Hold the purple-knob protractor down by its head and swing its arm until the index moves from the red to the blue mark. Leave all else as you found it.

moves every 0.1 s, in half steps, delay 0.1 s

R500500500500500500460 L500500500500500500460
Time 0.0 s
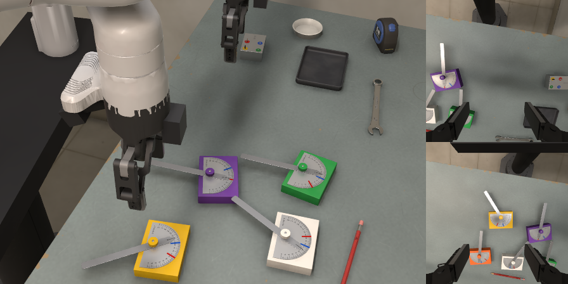C545 R476641370500600500519500598086e412550325 L507649457500600500519500598085e459548515

R500504514499500498460 L497502485498506501460
R502512535499502496460 L494508463495514503460
R501522562498502489500 L491516434492524506500
R500532582497502485500 L489520409488532508500
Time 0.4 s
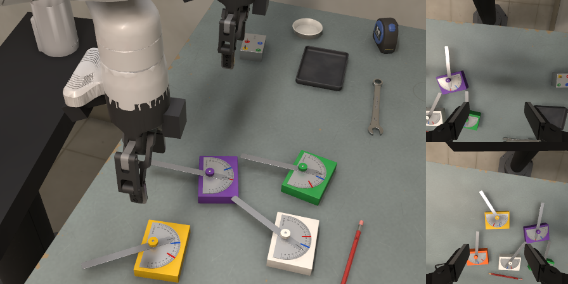C545 R476643376502600499520500598085e413549327 L506650451498600498526503597084e460549514

R501540594497504485460 L486526398485538510460
R502544595497504485465 L485530396484540508460
R501548594496502483500 L488534400484538508460
R500552589498502482500 L485536399485538510460
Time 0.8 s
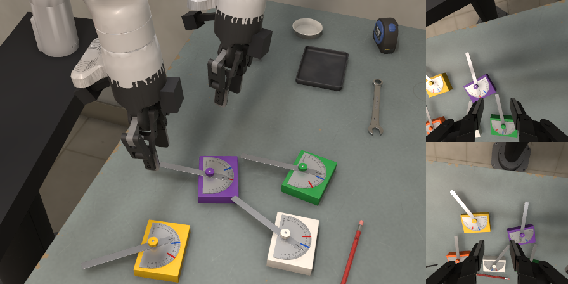C545 R476653396513599496523501597037e419547339 L503656429489599489552516584045e470560505

R502558581499504484500 L487546410487536509460
R503564573497504485500 L484554416486534507464
R503566558498502487500e528502580 L486556430486532507500
R503558537499500488500 L489552455489526505500e529566475
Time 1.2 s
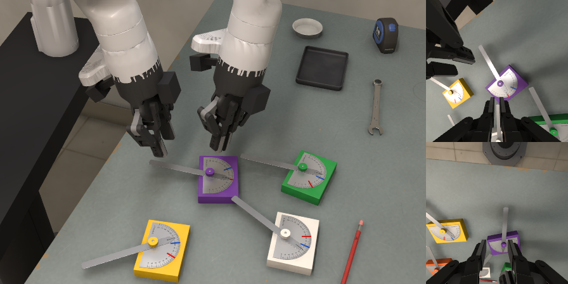C545 R477666413523597493526501597037e428547356 L500666409478596483571528564001e479577492

R504542517500500490500 L493542476491518504500e535558498
R502522506 L500522490494508502500e523532509
Le509508506
hold
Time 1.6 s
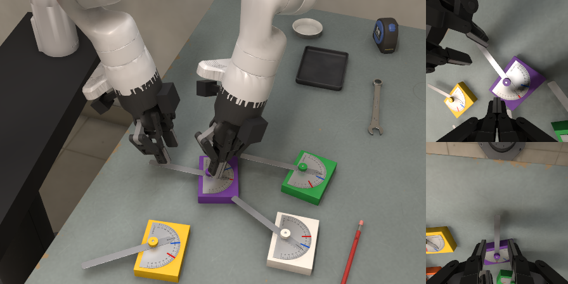C545 R478674416528596492526500597037e431548366 L499673404473595482577532554000e484590489

hold
R500500500
hold
R503510501 L497510499
R506526498 L495524496
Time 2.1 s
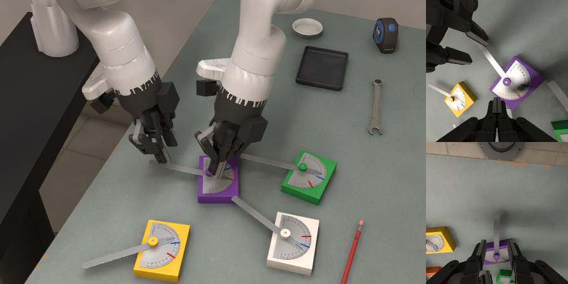C545 R477674417528596493526500597037e431548365 L499673405473595481577533554000e485589489

R507538496 L495536496
R505538497 L495538496
R503530501 L497530499
R503524501 L500522500
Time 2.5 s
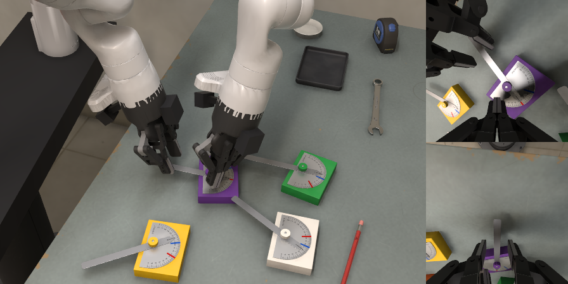C545 R479681416528596493526500597037e436552367 L498680404473595481577533554000e486592489

R502512499 L503514501
hold
R500500500 L501512502
hold
